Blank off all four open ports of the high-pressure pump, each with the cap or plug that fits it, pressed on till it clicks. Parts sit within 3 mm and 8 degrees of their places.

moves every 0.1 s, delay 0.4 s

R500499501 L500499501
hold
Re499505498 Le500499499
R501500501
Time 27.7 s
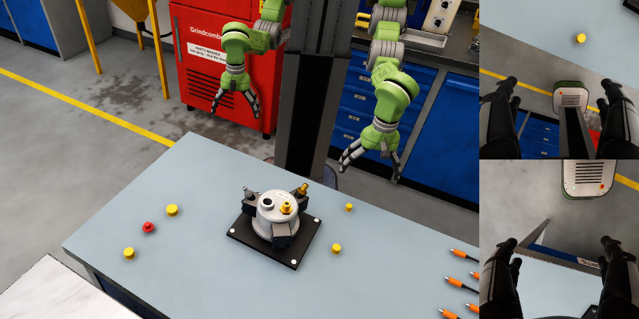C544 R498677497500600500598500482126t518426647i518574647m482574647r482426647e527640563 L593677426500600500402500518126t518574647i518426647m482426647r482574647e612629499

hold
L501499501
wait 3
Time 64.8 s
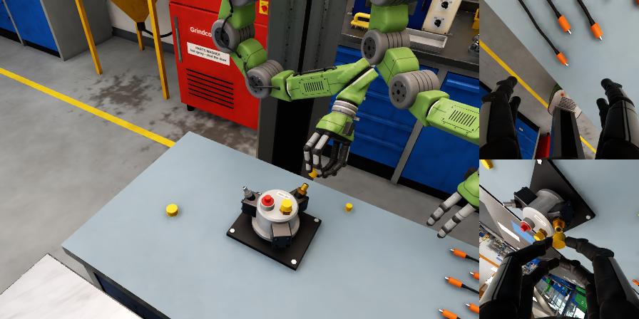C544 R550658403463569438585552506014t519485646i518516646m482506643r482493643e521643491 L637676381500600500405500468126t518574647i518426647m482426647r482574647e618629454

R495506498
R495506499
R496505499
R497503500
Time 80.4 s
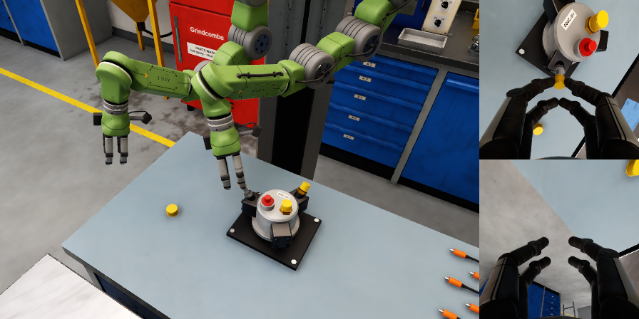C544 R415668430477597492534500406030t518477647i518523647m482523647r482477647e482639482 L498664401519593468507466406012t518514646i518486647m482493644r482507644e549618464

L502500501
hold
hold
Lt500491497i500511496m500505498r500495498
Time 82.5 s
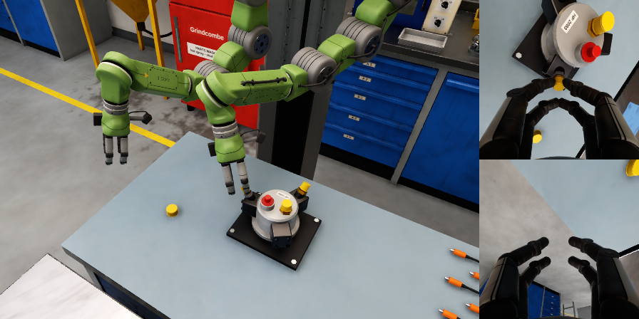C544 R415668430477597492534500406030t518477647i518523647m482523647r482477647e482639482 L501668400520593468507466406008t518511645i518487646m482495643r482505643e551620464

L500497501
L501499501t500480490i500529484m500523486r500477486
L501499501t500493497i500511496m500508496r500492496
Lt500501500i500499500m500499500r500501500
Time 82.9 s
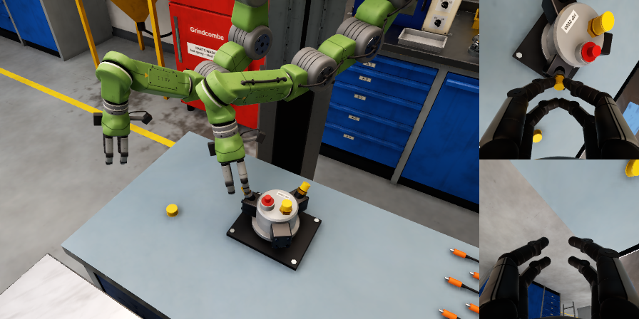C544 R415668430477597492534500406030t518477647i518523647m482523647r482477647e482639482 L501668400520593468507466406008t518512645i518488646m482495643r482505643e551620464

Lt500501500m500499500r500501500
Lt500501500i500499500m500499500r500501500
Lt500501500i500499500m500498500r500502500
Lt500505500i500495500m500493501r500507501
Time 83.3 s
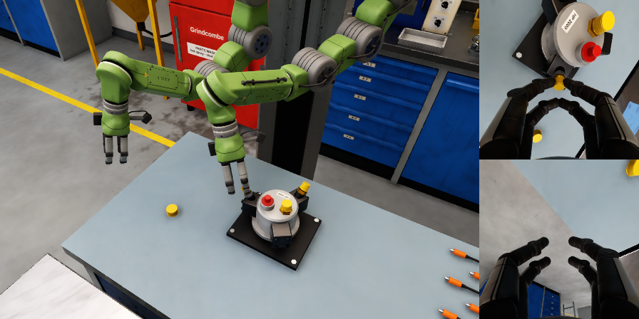C544 R415668431477597492534500406030t518477647i518523647m482523647r482477647e482639482 L500668400519593468507466406010t519513646i518487646m482494644r482506644e551620464

Lt500508500i500493500m500490502r500510502
Lt500506500m500490502r500510502
Lt500502501i500497500m500492502r500508502
Lt500499500r500505501
L499496502
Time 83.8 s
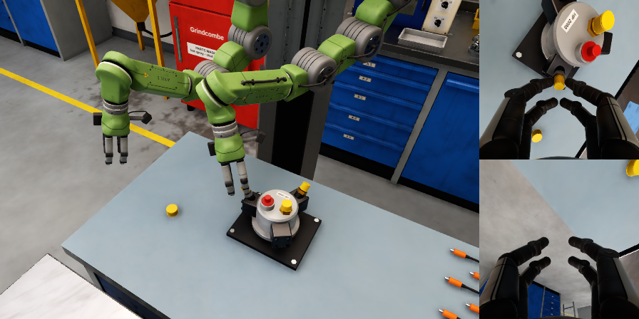C544 R415668430477597492534500406030t518477647i518523647m482523647r482477647e482639482 L500668400519593468507466406018t519517646i518483647m482489644r482511644e551620464

L497492503
L492483506m500499500
L489476508t500503500i500498500m500496500r500503500
L486466509t500509500i500492500m500491500r500509500
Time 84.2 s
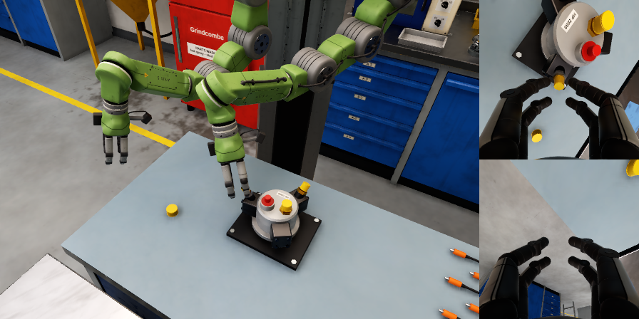C544 R415668430477597492534500406030t518477647i518523647m482523647r482477647e482639482 L500668400519593468507466406026t519521647i518479647m482480647r482520646e551620464

L486461509t500510500i500491500m500490500r500510500
L487462508
L491469507i500496500
L494478505
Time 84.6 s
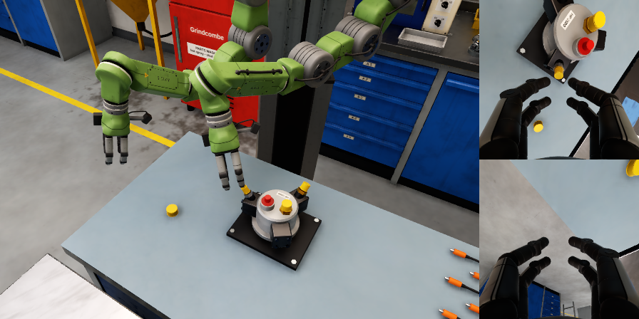C544 R415668430477597492534500406030t518477647i518523647m482523647r482477647e482639482 L497662401519593468507466406027t519521646i518478647m482479647r482521647e549616464

L497486503
L500493502
L501497502
hold
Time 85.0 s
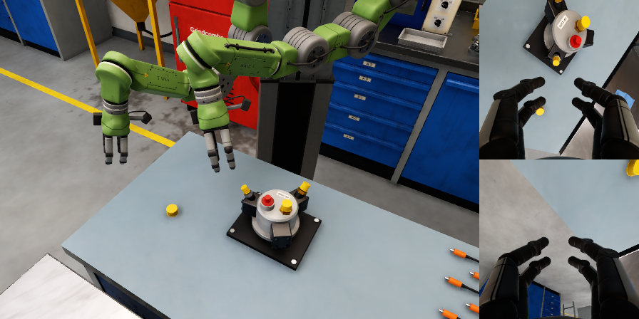C544 R414668431477597492534500406030t518477647i518523647m482523647r482477647e482639482 L491648404519593468507466406045t519531646i518470647m482470647r482530647e544607464

hold
hold
hold
hold
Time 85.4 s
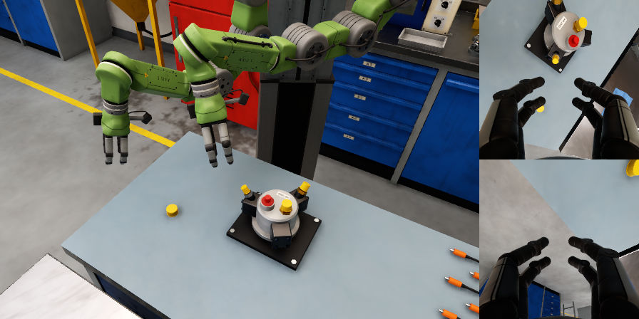C544 R415668430477597492534500406030t518477647i518523647m482523647r482477647e482639482 L490644405519593468507466406046t519531646i518469647m482469647r482531647e543604464

hold
hold
hold
hold
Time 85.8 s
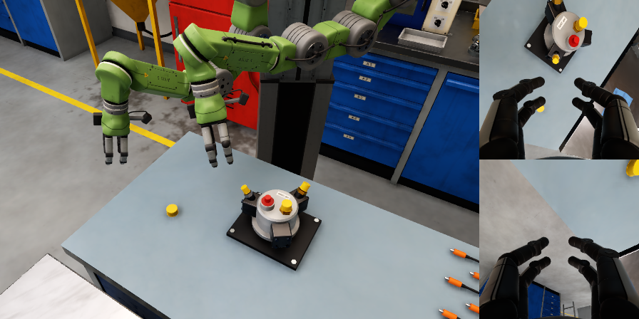C544 R415668430477597492534500406030t518477647i518523647m482523647r482477647e482639482 L490644405519593468507466406046t519531646i518469647m482469647r482531647e543604464

hold
hold
hold
hold
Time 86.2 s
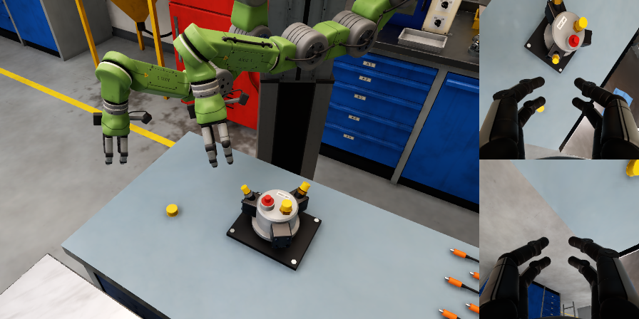C544 R415668430477597492534500406030t518477647i518523647m482523647r482477647e482639482 L490644405519593468507466406046t519531646i518469647m482469647r482531647e543604464

done
